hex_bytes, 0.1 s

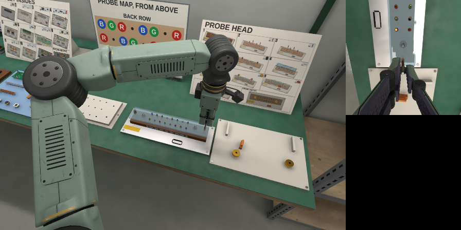R 108 512 401, 0 100 0, 30 0 95, 9. Base. Camera 621, -1 77 63, 100 1 0

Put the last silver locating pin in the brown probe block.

80580080E800800800FFE800800800
